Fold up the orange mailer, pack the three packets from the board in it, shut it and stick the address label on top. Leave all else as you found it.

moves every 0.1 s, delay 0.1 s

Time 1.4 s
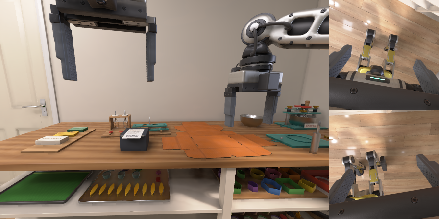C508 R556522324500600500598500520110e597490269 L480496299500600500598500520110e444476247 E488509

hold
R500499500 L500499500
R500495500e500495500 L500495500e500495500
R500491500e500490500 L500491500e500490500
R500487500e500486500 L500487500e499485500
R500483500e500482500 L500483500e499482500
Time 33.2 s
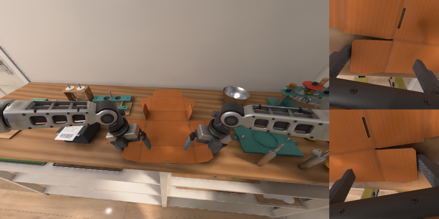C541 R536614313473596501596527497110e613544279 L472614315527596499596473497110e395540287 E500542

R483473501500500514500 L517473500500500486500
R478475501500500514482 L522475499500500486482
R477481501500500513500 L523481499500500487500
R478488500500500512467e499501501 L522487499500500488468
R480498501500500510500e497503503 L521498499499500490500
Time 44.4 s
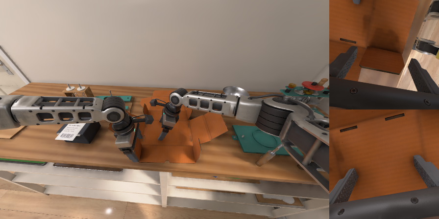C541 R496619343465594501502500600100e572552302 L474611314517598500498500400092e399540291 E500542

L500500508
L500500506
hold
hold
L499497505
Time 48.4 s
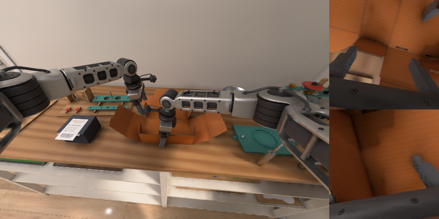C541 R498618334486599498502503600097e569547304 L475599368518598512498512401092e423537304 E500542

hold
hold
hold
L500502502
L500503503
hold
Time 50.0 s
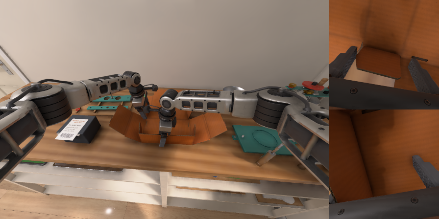C541 R498618334486599498502503600097e569547304 L476613372518598513495514401092e431544305 E500542

Le499500499
hold
hold
L500502499
L500502498
hold
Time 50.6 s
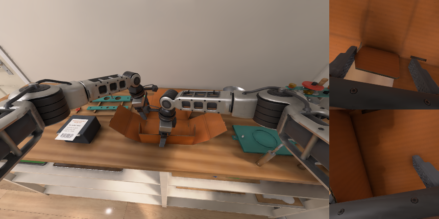C541 R498619334486599498502502600096e569547304 L476613372518597513495514401093e430544305 E500542

hold
hold
L500498496498500500500
L500494494497500501500
L500489491495501501500
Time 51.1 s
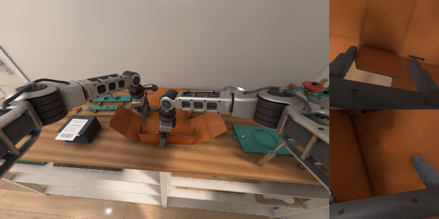C541 R498619334486599498502502600096e569547304 L476612371518598513495514401093e429544304 E500542

L501485487494501501495
L502482482492501502500
L503483477490501503492
L502487474489501503500
L501491472489501503500e496490500
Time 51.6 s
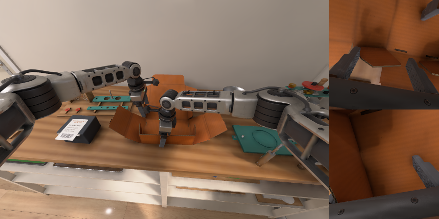C541 R498619334485599498502503600096e569547304 L477602363515599503494504400082e427539305 E500542

L499497470490501503500
L498503469492501503500
L497509468494501503500
L497514471496501503500
L497516482499501502500
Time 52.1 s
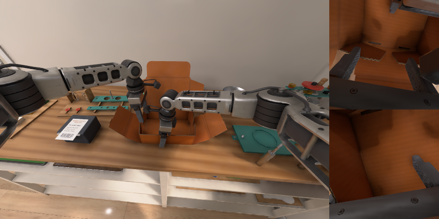C541 R498619334485599498502503600096e569547304 L477599349510599494493495400081e421535303 E500542

L498515493502500500492
L499514499501500500500
R501507498 L499511500499500500500
R501487498
R501464498
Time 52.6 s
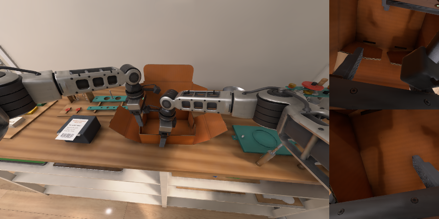C541 R498618334486599497502504600096e569547304 L476600346509600499492499400072e416535302 E500542

R500446500
R503446500498501501487e509471502
R517457503500509502500
R533470506503519504475
R545481508504526506500
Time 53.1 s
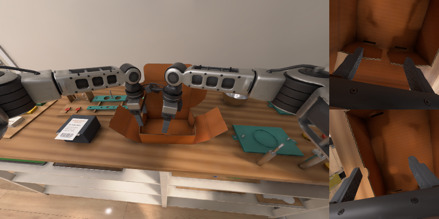C541 R504593333483599497511505599069e575535304 L477600346509600499492499400073e416535301 E500542

R550487509505528507484
R552490509504529508500
R552491509503528510486e549498466
R552492509501526512500e548499460
R551493509500525515488
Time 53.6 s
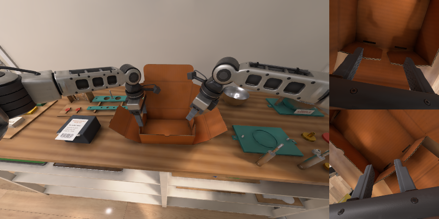C541 R531586337471594517559504580036e604534289 L476601346509600498492499400073e416536301 E500542

R551495510498524517500
R552496511497523517493
R552499513496524517500
R551503515495526516500
R550507517494527515500
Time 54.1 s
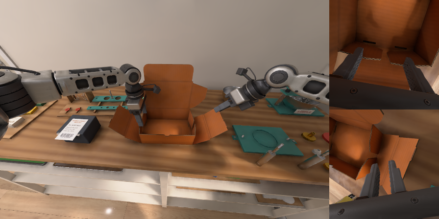C541 R560583343454583531584530545017e622536267 L476600346509600499492499400073e416535301 E500542

R546508517493525513500
R529506511495516507500
R509503505498506502497
hold
hold
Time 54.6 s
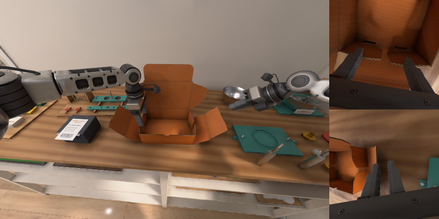C541 R575586348452578539587546516014e626537259 L476600346509600499492499400073e416535301 E500542

hold
R500501501
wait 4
R499502502
hold
hold
R500501502
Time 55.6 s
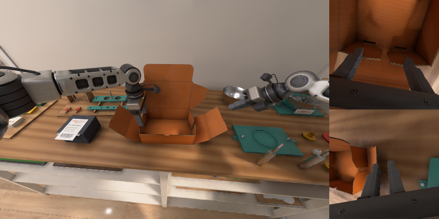C541 R575586348452578539587546516014e626537259 L476600346509600499492499400073e416535301 E500542

hold
R499504502
R496518504501498502500e498501505
R491532505501495504500e495508510
R481529506501494508500
R470519505500493513500
R465508505500491519500
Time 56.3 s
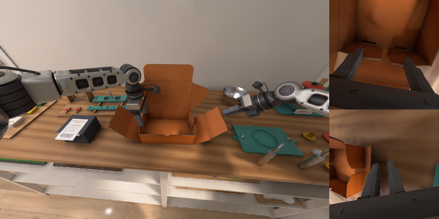C541 R570596350444574537583551522014e624541263 L476600346509600499492499400073e416535301 E500542

R461503504500489523517
R459500505500490520500
R458497505501493515535
R458496502500496509500
R459497499500499503509e492502511
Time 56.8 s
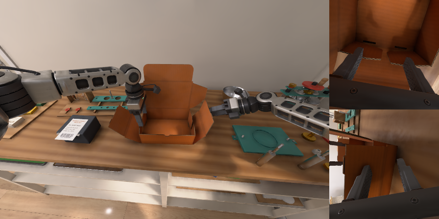C541 R550597352417550526556575534054e616553271 L476600346509600499492499400073e416535301 E500542

R461502497500502495500e495492511
R465506497499505488500e496483513
R476509497499508483500
R486511498499509480500
R492513498499510478494
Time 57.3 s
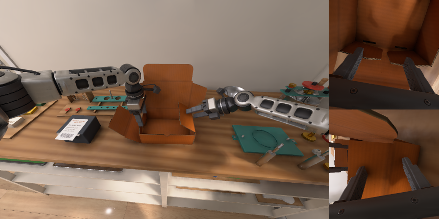C541 R531598350426560530567568530063e613547278 L476600346509600499492499400073e416535301 E500542

R495515498499510477500
R499516499499511476500
R501516499499512475497
R502518500500513473500
R504519500500513473490
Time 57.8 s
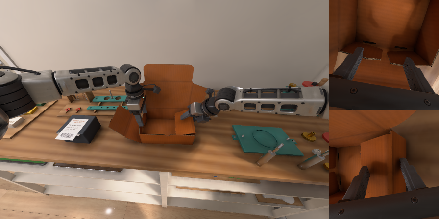C541 R529605349464584540593534514054e604533289 L476600346509600499492499400073e416535301 E500542

R507516500500511478500
R509515500499508485483
R511513500499504493500
R508510501499501498486
R507507501
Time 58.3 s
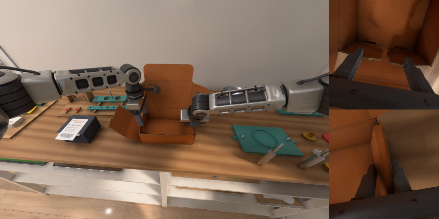C541 R532612348500590543600501498028e592533298 L477600346509600499492500400072e416535301 E500542

hold
hold
R504507501499500498491
hold
R501507501499499499497
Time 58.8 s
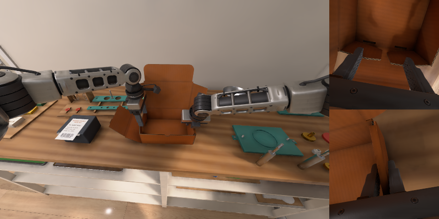C541 R534612348500590543600501497010e593533297 L477600346509600498492499400073e416535302 E500542

hold
hold
L496494497498496498496
L492478494498491496487e483488493
L488474497499484492500
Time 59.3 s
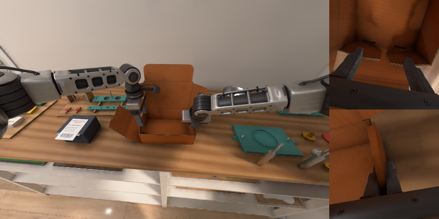C541 R534612348501590543600500497009e592533297 L476599345510599497494498400068e415535301 E500542

L484482501499478489490
L482489503499475487500
L482491502499475487490
L481491502499475487500
L481491503499475487491e472500475
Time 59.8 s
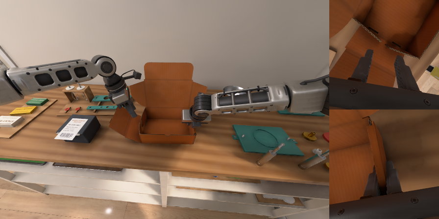C541 R534612348501590543600500497009e593532297 L467589344529595504533494406040e400533292 E500542

L481492503498475488500
L480492503498475488492
L478494504498475488500
L475495506497475488495
L472497508496475488500
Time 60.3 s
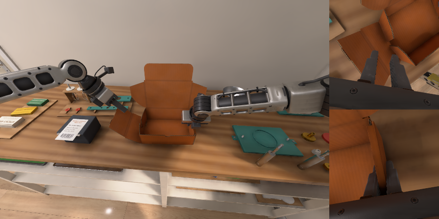C541 R534613348501590543600500497009e593533297 L456585345545587520570479432022e386535278 E500542

L469499509495475488500
L465502511494475488500
L465504512493477489500
L477504509495486493500
L492502504498496498497
